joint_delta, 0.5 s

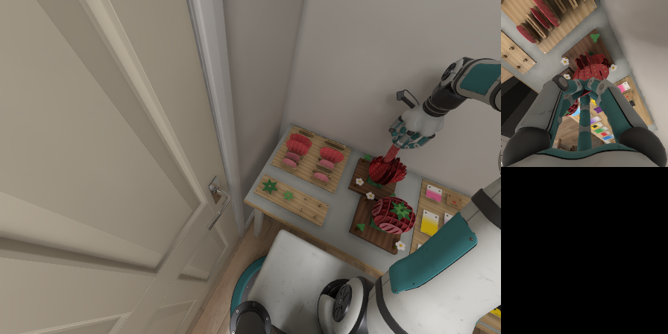R joints 1 23 97 0 59 89, 613 -13 262, 2 -1 -100, -1 -100 1, 9, tips 0 -11 145, 9 -2 148, 7 11 147, -7 11 147, -10 -3 147. Torso joints 710. Base. Camera 2 219 831, 44 24 -87, 48 -88 0

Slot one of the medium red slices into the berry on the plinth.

R496490551491431510491t500502499i497506497m497494497r503494497l503505498
